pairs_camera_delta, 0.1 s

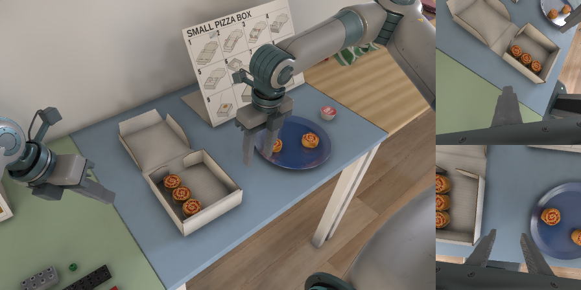R 101 28 816, -2 70 71, 82 -39 41, 56. L -231 109 675, 38 43 82, 92 -7 -38, 0. Base. Camera 1421, 1 -70 -71

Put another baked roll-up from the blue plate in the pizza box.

R: position x=+54 y=-24 z=+33 rotation rx=+0.0 ry=+0.3 rz=-0.2 | L: position x=+0 y=+0 z=+0 rotation rx=+0.0 ry=+0.0 rz=+0.0 grip=+1 | base forward=+0 left=+0 turn_left=+0.0
